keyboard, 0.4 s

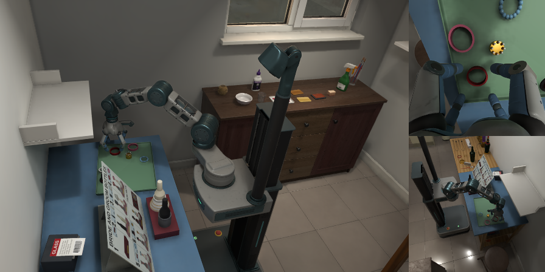R -389 1152 1408, 0 100 0, -62 0 -78, 85, tips 0 -52 157, 52 0 157, 0 52 157, -52 0 157. Base. Camera 1211, 5 60 80, 100 -8 0

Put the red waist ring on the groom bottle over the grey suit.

> a1 f8 x6 thumb 0 4 0 index -5 0 0 middle 0 -5 0 ring 5 0 0
